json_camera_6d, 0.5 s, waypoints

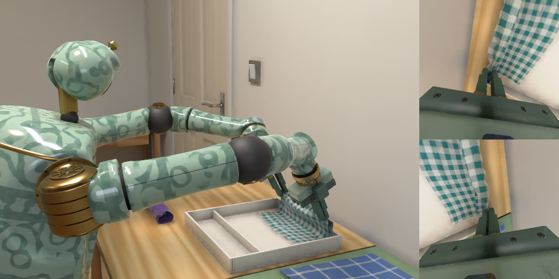R 297 198 1163, 40 82 41, 82 -52 25, 2. L 219 156 1348, 44 85 30, -82 52 -25, 9. Base. Camera 521, -1 -98 -21
{"right": {"position": [0.297, 0.198, 1.163], "rotation": [-0.417, -0.241, 0.876, 0.818, -0.521, 0.246], "gripper": 0.002}, "left": {"position": [0.219, 0.156, 1.348], "rotation": [0.367, 0.134, -0.921, -0.819, 0.515, -0.251], "gripper": 0.009}, "base": [0.000, 0.000, 0.000]}

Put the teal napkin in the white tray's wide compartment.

{"right": {"position": [0.266, 0.219, 1.154], "rotation": [-0.418, -0.242, 0.876, 0.817, -0.521, 0.246], "gripper": 0.003}, "left": {"position": [0.189, 0.179, 1.339], "rotation": [0.366, 0.134, -0.921, -0.819, 0.515, -0.251], "gripper": 0.008}, "base": [0.000, 0.000, 0.000]}
